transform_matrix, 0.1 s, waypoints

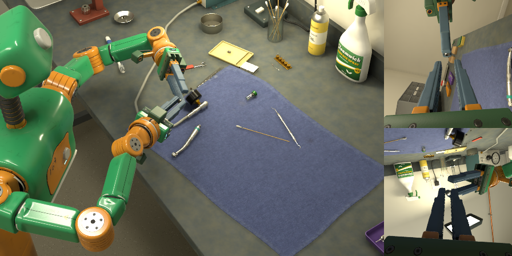R 361 224 156, 26 94 -23, -91 31 26, 9. L 360 267 149, 49 -87 -4, -32 -14 -94, 22. Camera 688 -887 1215, -18 69 -70, 97 22 -4
right matrix: -0.318 -0.912 0.258 0.361 -0.139 0.314 0.939 0.224 -0.938 0.262 -0.227 0.156; gripper: 0.009
left matrix: -0.811 -0.315 0.492 0.360 -0.474 -0.139 -0.870 0.267 0.342 -0.939 -0.037 0.149; gripper: 0.022

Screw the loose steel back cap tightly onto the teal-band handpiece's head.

right matrix: -0.313 -0.915 0.254 0.359 -0.138 0.309 0.941 0.214 -0.940 0.260 -0.223 0.159; gripper: 0.007
left matrix: -0.808 -0.310 0.501 0.356 -0.484 -0.135 -0.864 0.274 0.335 -0.941 -0.041 0.149
